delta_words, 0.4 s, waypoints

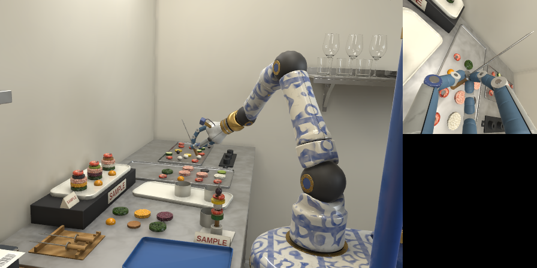R -12 327 1427, -74 54 40, 26 -32 91, 7, tips 0 -18 147, 8 4 146, -7 3 145. Base. Camera 498, 1 20 98, 100 -4 0

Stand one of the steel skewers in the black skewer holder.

R right 72 down 4 away 131 tipaway 6 cw 3 tipleft 15 close 7t500515492i491489493m508491494 B500500500
